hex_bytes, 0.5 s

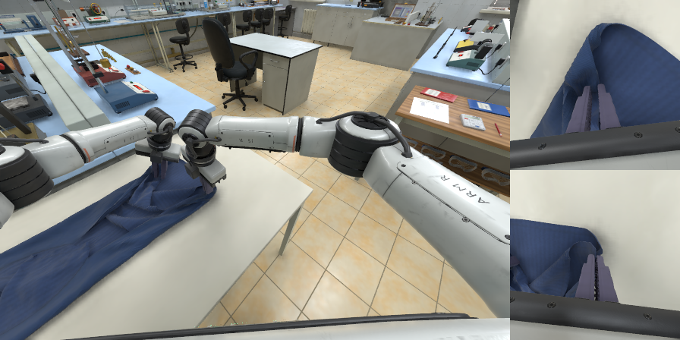R -155 458 330, -14 98 13, 72 19 -67, 3. L -373 509 434, -38 93 1, 92 38 6, 13. Base. Head -3 48. Camera 1334, 0 74 67, 100 0 0

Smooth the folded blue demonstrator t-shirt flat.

800800800800800800FAE8017D9830800800800FB2800800800800800
